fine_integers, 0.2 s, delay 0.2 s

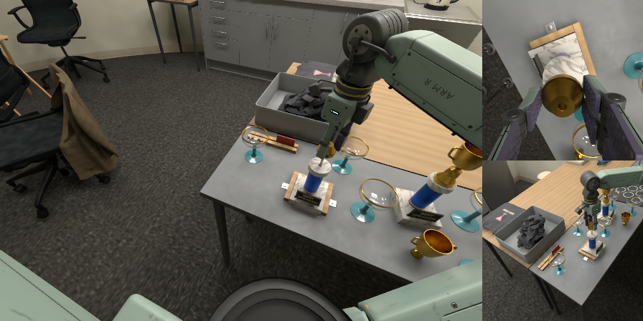R 661 2 974, 0 0 -100, 93 -37 0, 42. Base. Camera 228 34 1338, 61 29 -74, 43 -90 0
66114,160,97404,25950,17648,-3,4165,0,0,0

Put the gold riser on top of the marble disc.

66189,206,96544,25996,17622,-10,3244,0,-16,-1
